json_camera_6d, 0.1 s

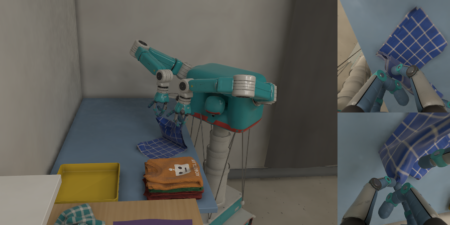R -50 11 1621, -13 94 31, -76 11 -64, 0, tips 0 -4 121, -17 0 79, 0 9 123, -98 0 106. L 54 66 1516, -17 92 36, -76 11 -64, 0, tips 0 3 120, -17 0 79, 0 -10 124, -98 0 106. Base. Camera 786, 4 -92 -38
{"right": {"position": [-0.050, 0.011, 1.621], "rotation": [0.637, 0.318, -0.702, -0.760, 0.107, -0.641], "gripper": 0.000, "thumb": [0.000, -0.004, 0.121], "index": [-0.017, 0.000, 0.079], "middle": [0.000, 0.009, 0.123], "ring": [-0.098, 0.000, 0.106]}, "left": {"position": [0.054, 0.066, 1.516], "rotation": [0.627, 0.385, -0.677, -0.760, 0.115, -0.639], "gripper": 0.000, "thumb": [0.000, 0.003, 0.120], "index": [-0.017, 0.000, 0.079], "middle": [0.000, -0.010, 0.124], "ring": [-0.098, 0.000, 0.106]}, "base": [0.000, 0.000, 0.000]}

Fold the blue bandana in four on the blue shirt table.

{"right": {"position": [-0.071, 0.030, 1.607], "rotation": [0.634, 0.320, -0.704, -0.752, 0.041, -0.658], "gripper": 0.000, "thumb": [0.000, 0.000, 0.118], "index": [-0.017, 0.000, 0.080], "middle": [0.000, 0.001, 0.119], "ring": [-0.098, 0.000, 0.106]}, "left": {"position": [0.033, 0.084, 1.501], "rotation": [0.620, 0.385, -0.684, -0.752, 0.043, -0.658], "gripper": 0.000, "thumb": [0.000, -0.001, 0.118], "index": [-0.017, 0.000, 0.079], "middle": [0.000, -0.001, 0.119], "ring": [-0.098, 0.000, 0.106]}, "base": [0.000, 0.000, 0.000]}
